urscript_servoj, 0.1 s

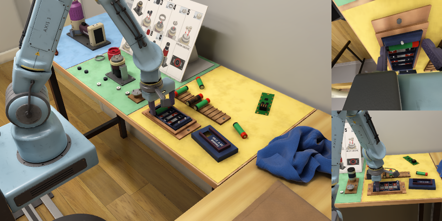R joints 20 23 -8 133 0 28 -131, 379 -163 874, 0 0 -100, 100 -1 0, 69. Torso joints 475. Camera -147 -903 1549, 49 63 -60, 76 -65 -6
servoj([0.3561, 0.3994, -0.1368, 2.3277, 0.0043, 0.4868, -2.2854])
rq_move(11)
set_torso([0.475])

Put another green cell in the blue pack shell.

servoj([0.3541, 0.3874, -0.1395, 2.3292, -0.0025, 0.4982, -2.2855])
